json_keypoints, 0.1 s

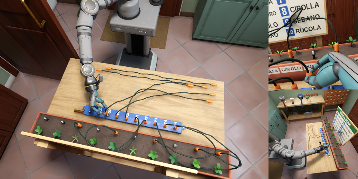R 725 28 97, 29 77 -57, 94 -34 2, 3, tips 14 29 104, 14 50 106, 5 37 53. Base. Camera 930 255 892, -40 -12 -91, -21 98 -4
{"arm": {"points": [690.6, -63.6, 165.7, 714.9, 32.1, 96.5, 736.1, 24.5, 97.0], "thumb": [13.5, 28.7, 104.3], "index": [13.6, 50.1, 106.1], "middle": [5.5, 37.5, 52.9]}, "base": [0.0, 0.0, 0.000]}

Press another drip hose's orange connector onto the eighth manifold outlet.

{"arm": {"points": [691.0, -63.3, 165.8, 716.5, 31.8, 96.5, 735.3, 25.0, 97.0], "thumb": [15.9, 39.0, 101.3], "index": [14.8, 39.3, 102.8], "middle": [5.5, 37.5, 52.8]}, "base": [-0.2, -0.2, 0.000]}
